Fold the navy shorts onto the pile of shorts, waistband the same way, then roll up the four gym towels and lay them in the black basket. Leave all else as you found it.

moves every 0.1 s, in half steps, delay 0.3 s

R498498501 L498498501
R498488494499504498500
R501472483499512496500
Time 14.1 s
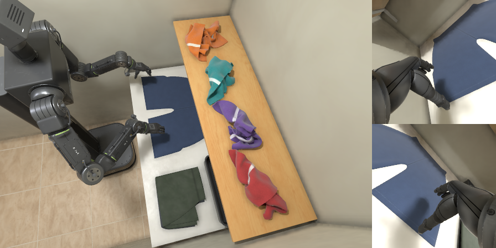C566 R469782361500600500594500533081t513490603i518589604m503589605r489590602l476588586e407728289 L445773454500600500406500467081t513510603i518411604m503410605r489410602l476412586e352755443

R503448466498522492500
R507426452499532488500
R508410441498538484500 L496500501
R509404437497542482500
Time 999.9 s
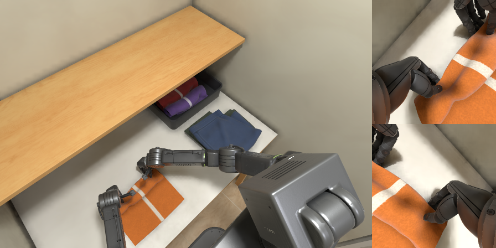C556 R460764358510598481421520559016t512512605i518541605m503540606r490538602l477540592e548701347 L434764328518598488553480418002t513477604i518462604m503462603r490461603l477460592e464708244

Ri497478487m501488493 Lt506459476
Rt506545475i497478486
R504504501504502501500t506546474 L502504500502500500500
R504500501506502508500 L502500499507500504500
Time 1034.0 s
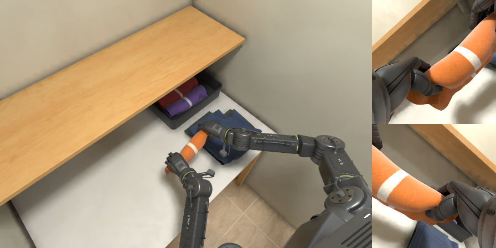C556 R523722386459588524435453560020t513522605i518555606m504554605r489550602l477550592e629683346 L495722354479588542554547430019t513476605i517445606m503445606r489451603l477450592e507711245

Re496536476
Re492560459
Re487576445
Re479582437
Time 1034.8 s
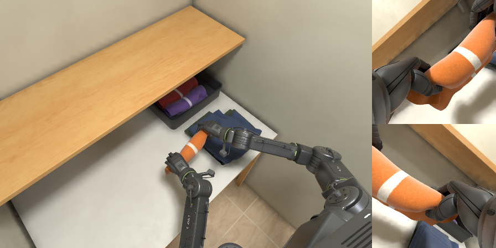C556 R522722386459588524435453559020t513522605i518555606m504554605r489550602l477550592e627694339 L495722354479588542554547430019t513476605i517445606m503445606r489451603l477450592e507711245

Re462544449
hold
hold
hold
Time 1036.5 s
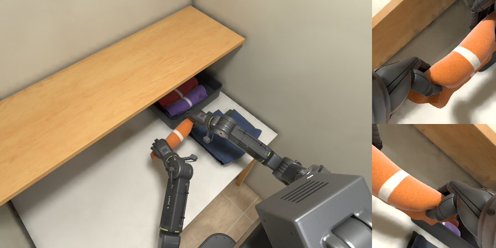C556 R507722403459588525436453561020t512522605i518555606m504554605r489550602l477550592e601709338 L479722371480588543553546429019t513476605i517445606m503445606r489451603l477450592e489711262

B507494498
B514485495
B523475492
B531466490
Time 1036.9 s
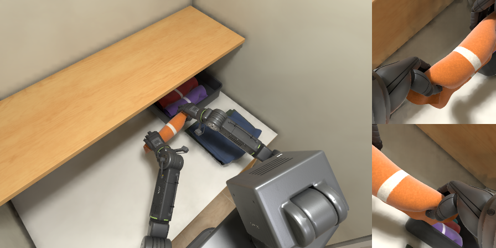C556 R500722410460588525436453561020t512522605i518555606m504554605r489550602l477550592e595709344 L472722378480588543552547429019t513476605i517445606m503445606r489451603l477450592e482711269

B537459488
B542454487
L505496497 B544451486
B544451485
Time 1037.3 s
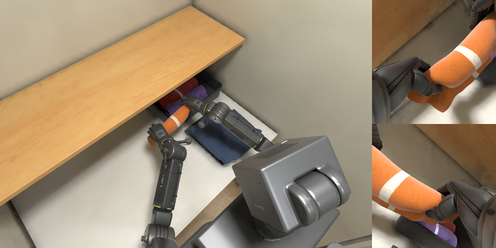C556 R505721422460588526438453562020t512522605i518555606m504554605r489550602l477550592e598709356 L476722391481588544551547428019t513476605i517445606m503445606r489451603l477450592e483711283

B543453486
B539457487
B533463489
B526471491
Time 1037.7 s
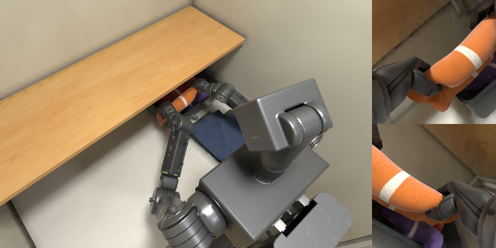C556 R515722451461588527440453565020t512522605i518555606m504554605r489550602l477550592e605709380 L485722421483588544548547426019t513476605i517445606m503445606r489451603l477450592e487711312

B518481494
B509491497
hold
hold
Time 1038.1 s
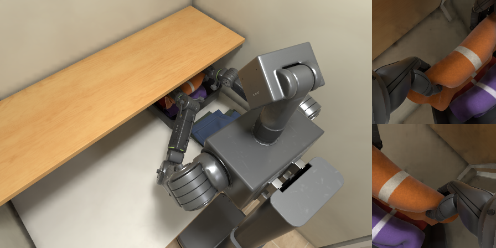C556 R524722474462588528442453567020t512522605i518555606m504554605r489550602l477550592e611709399 L493722445484588544545547424019t513477605i517445606m503445606r489451603l477450592e491711335

hold
hold
hold
hold
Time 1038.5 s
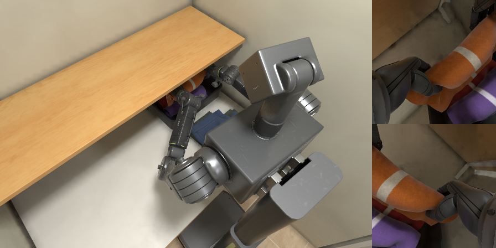C556 R525721476462588529443453567020t512522605i518555606m504554605r489550602l477550592e612709402 L494722447484588545545547424019t513477605i517445606m503445606r489451603l477450592e492711338

hold
hold
hold
hold
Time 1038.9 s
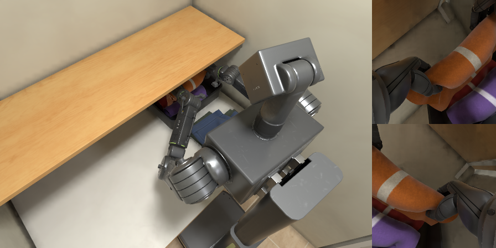C556 R525722477462588529443453567020t512522605i518555606m504554605r489550602l477550592e612709402 L494722448484588545545547424019t513477605i517445606m503445606r489451603l477450592e492711339

hold
hold
hold
hold
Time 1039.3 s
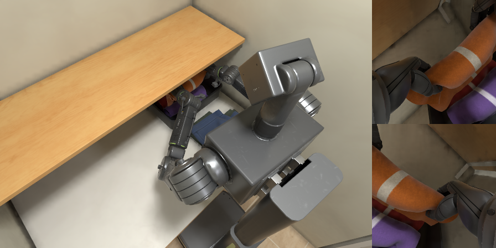C556 R525722477462588529443453567020t512522605i518555606m504554605r489550602l477550592e612709402 L494722448484588545545547424019t513477605i517445606m503445606r489451603l477450592e492711338

R501504494497500497500 L500506494497500497500
R501514494494500492500 L500514492491502494500
R504526493487500486500 L501526490484502490500
R504534493484498483500 L501532490480504489500
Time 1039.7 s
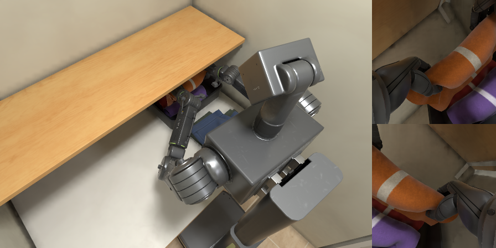C556 R525722477462588529443453567020t512522605i518555606m504554605r489550602l477550592e612709402 L494722448484588545545547424019t513477605i517445606m503445606r489451603l477450592e492711338

R504538493480498480500 L502538492477504486500e484488514
R501540494479498478500 L501540494473504485500m500501499e474480522
R501542494477498478500 L499544496471502484500e475478527
R499542498477498478500 L499544498471502484500m500501500e483480527
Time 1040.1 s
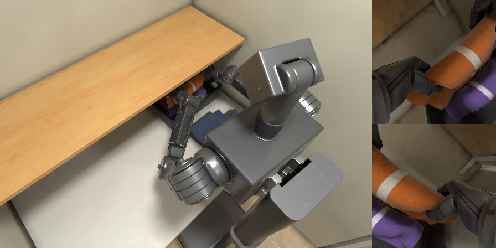C556 R526726476468592523439462570020t512522605i518555606m504554605r489550602l477550592e612709403 L495726446489592537546538420019t513477605i517445606m503445606r489451603l477450592e492711339

R496544501478498480500 L496544501474502487500t500497499e483478527
R492542506482498483500 L493542504478502488500e480474528
R489540510485498486500 L488540507482502489500e480474528
R486538513488498489500 L484538513486502492500e480472530
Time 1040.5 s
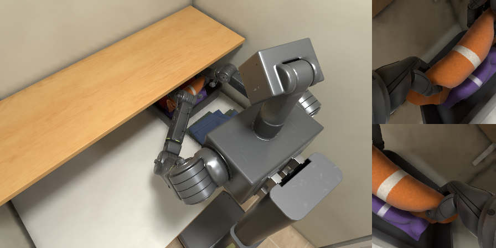C556 R526734475479597510435478573020t512522605i518555606m504554605r489550602l477550592e609707407 L495734446498597523547521415019t513477605i517445606m503446605r489451603l477450592e488708342

R481536516490498491500 L481536516487502493500e479470532
R479532517492500492500 L479534519491502494500e485470533
R478532521494500492500r500498500 L476532521493500494500e487466534
R476530521495500495500 L476530521493500496500e489464536
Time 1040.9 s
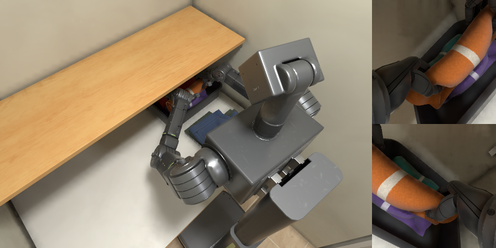C556 R525741477487599501433490573020t512522605i518555606m504554605r489550602l477550592e604706411 L493741447503599513547510412018t513476605i517445606m503446605r489451603l477450592e486704346

R476528523497500497500 L476528523e489462536
R476528523499500498500 L476528521e492462537
R478524521 L476526521e498466532
R479522517 L477522519e503470530
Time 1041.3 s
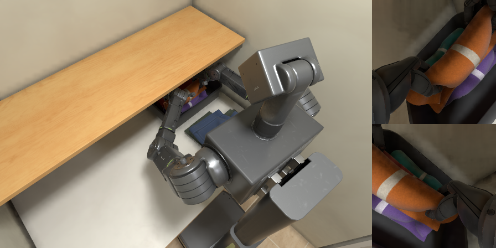C556 R521746480490599497432496574020t512522605i518555606m504554605r489549602l477550592e597704414 L490747451506600508547504412018t513476604i517445606m503446605r489451603l477450592e483699352

R484516514 L482516514e504476526
R487510511 L485510511e505480522
R492506506 Le503486513
hold
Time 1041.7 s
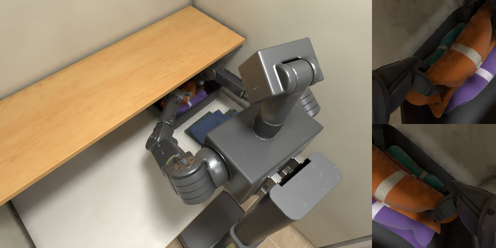C556 R518751484491600496432497574020t512522605i518555606m504554605r489549602l477550592e591703416 L486751455506600507547503412018t513476604i517445606m503446605r489451603l477450592e482694357

hold
hold
R501498496m500500501r501500500 L499498496t499498500m500499500
R501496496t500494501i500507501m500508502r500509502l499509501 L501498496t499506502i500494502m500491502r500491502l499492501
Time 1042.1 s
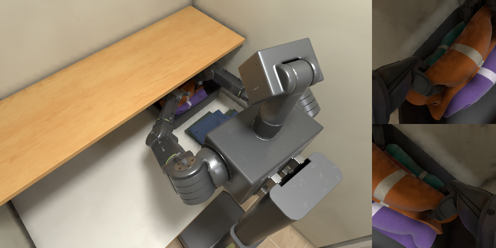C556 R517752486491600496432497574020t513522605i518555606m504554605r489549602l477550592e588702417 L485752456506600507547503412018t513476604i517445606m503446605r489451603l477450592e483692359

R503496495t500479501i500523501m500524502r500522503l498523500 L503496495498500500500t499522501i500479501m500480502r500478503l497477500e495488505
R504494493498500500500t500470499i500529500m500529501r500533501l498532496 L504496493t499532499i500472499m500469500r501466501l498470497e489488503
R504494491t500475497i500523498r501526499l500524495 L504494491t500530497i500474497l501476495e487488503
R504492491499500498500i500514497m500515498r501516498l502513495 L504494491499500498500t500523495m500484498r501485498l502486495e489490501
R504494493r500510497l502508496 L504494491t500511496r500490497l502492496e491490502
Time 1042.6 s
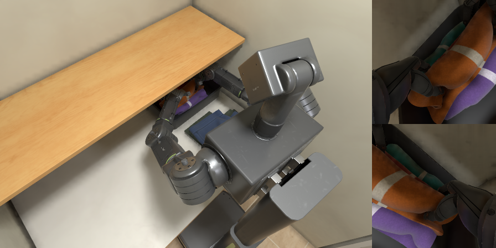C556 R517752485491600497432497574047t513509606i518569607m503569607r489564605l475566593e588702417 L485752456506600507547503412044t513488606i517432608m503432608r489436606l474434593e482691359

R503496495 Lt500501499m500497499e493490504
L501496496t500496502
R501498496
hold
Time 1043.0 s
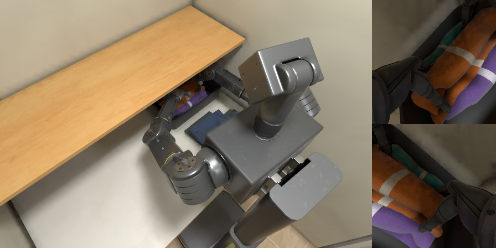C556 R518751485492600496432498574081t512490603i518588605m503589606r490587603l476586587e589702416 L486751455507600506547502412081t513516601i518411604m503411606r490412603l476414587e480690359

hold
hold
R499486498501500502500 L499488498502500500500
R498476500503500503500 L499476498505500503500
R498460500507500506500 L496460499509500504500
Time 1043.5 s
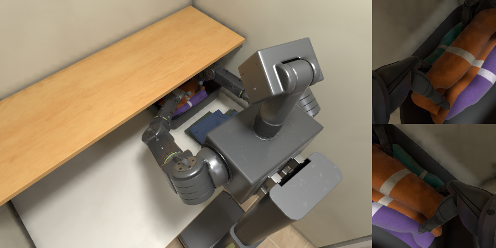C556 R518751484492600496432498574081t512490603i518589604m503589606r489590602l476588586e590702416 L486751455507600506547502412081t513511603i518411604m503411605r490410602l476412586e479689360

R498450500510500509500 L499450498513500507500
R501442496515502514500 L500444494518498509500
R504440493520502520500 L504440491524498512500
R509440488521502522500 L508440486528496513500
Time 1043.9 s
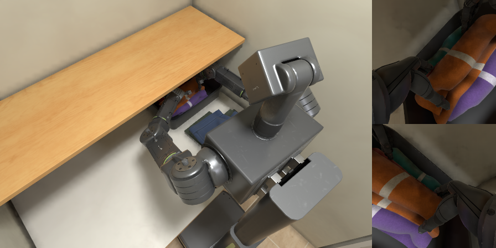C556 R517748485491600498432495574081t512490603i518589604m503590606r489590602l476588586e591702416 L486747456505599509547505412081t513510603i518411604m503411605r490410602l476412586e478689359

R513440483523502522500 L512440485527498515500
R518444478522502520500 L516444479526498513500e478510474
R521448474518502517500 L519450474522498512500e479508476
R522454472515502514500 L522456472518498509500
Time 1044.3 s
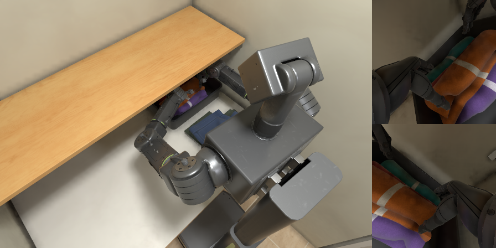C556 R518738484481598508434481573081t512490603i518589604m503590606r489590602l476588586e596704414 L486738455499598521548519414081t513511603i518411604m503410605r490410602l476412586e473690355

R522462472512502511500 L523462473514498508500
R518470478510502509500 L519470476511498505500
R515478483 L515478481509500504500
R509486488503500505500 L509488488
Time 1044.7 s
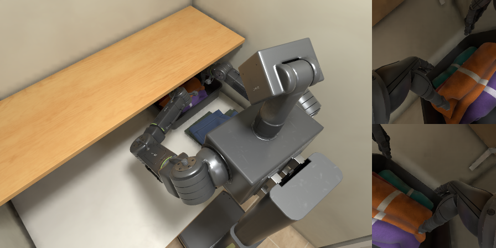C556 R521730481472594518438468571081t512490603i518589604m503590606r489590602l476588586e604707409 L489730452492594533547532418081t513511603i518411604m503410605r490410602l476412586e469692350

R504494493501500502500
hold
hold
hold
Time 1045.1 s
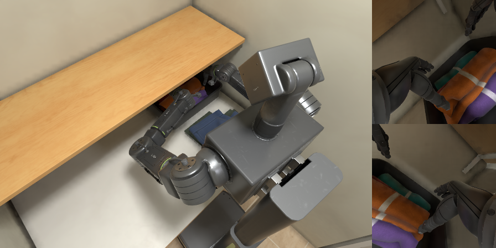C556 R523727479469592522439463570081t512490603i518589604m503590606r489590602l476588586e608708406 L491727450490592537546537420081t513511603i518411604m503410605r490410602l476412586e468694348

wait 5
B499500500
B493503501
B483508503
B471514506
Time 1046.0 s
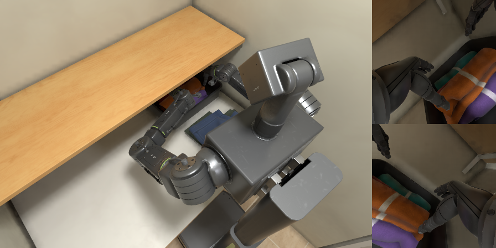C556 R523727479469592522440463570081t512490603i518589604m503590606r489590602l476588586e608708406 L491727450490592537546537420081t513511603i518411604m503410605r490410602l476412586e468694348

B460519508
B450523509
B444526510
B440527512
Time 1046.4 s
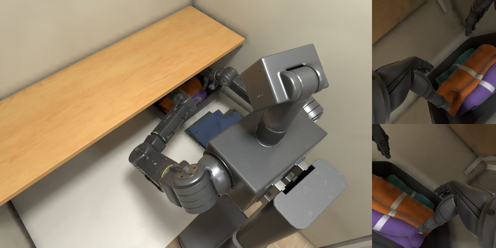C556 R523727470468592521439463570081t512490603i518589604m503590606r489590602l476588586e609708399 L492727440489592537547537420081t513511603i518411604m503410605r490410602l476412586e469694340

B439527512
B441527511
B445525510
B452522509
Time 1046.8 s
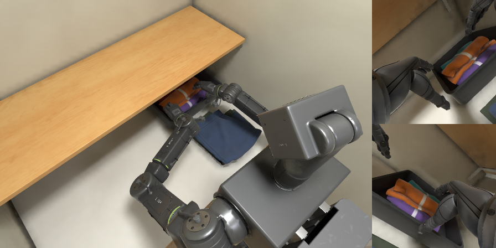C556 R524727443468592521437463568081t512490603i518589604m503590606r489590602l476588586e611708377 L493727412488592537549538422081t513511603i518411604m503410605r490410602l476412586e474694313

B460518508
B471514506
B482508504
hold
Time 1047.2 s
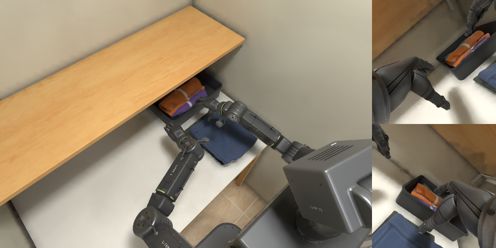C556 R525726418467592520435462566081t512490603i518589604m503590606r489590602l476588586e615708354 L496726386487592537552538423081t513511603i518411604m503410605r490410602l476412586e480694286

hold
hold
hold
hold
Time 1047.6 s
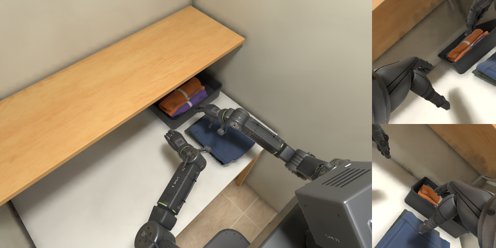C556 R526726411467592520434462565081t512490603i518589604m503590606r489590602l476588586e616708345 L496726379487592536552538424081t513511603i518411604m503410605r490410602l476412586e482694276

hold
hold
hold
hold
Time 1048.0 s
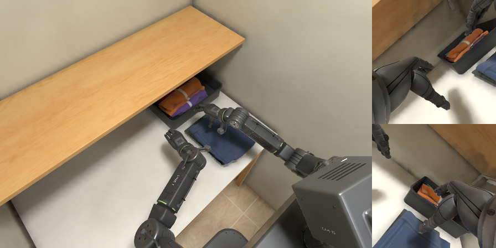C556 R526727411467592519434463565081t512490603i518589604m503590606r489590602l476588586e616708345 L497727379487592536552537423081t513511603i518411604m503410605r490410602l476412586e482694276

hold
hold
hold
hold
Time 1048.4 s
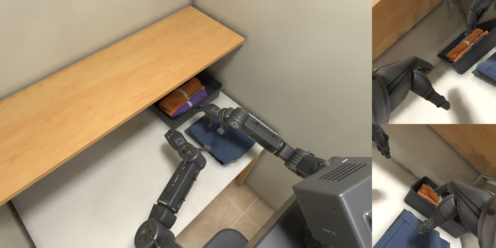C556 R526727411467592519434463565081t512490603i518589604m503590606r489590602l476588586e616708345 L496727380487592536552537423081t513511603i518411604m503410605r490410602l476412586e482694276

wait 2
R505488487 L505488487
R510478476 L510478476
R518462461 L518464461
R525452453 L523454452
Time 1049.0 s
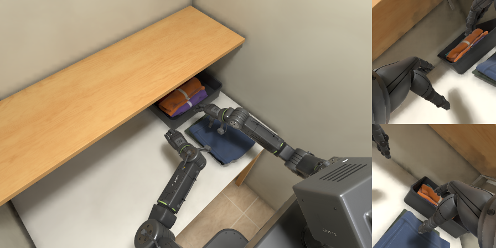C556 R526727411467592519434463565081t512490603i518589604m503590606r489590602l476588586e616708345 L496727380487592536552537423081t513511603i518411604m503410605r490410602l476412586e482694276

R529446445 L527446445
R529446443 L527446443
R526448447 L526448447
R523454452 L528454454e497506487
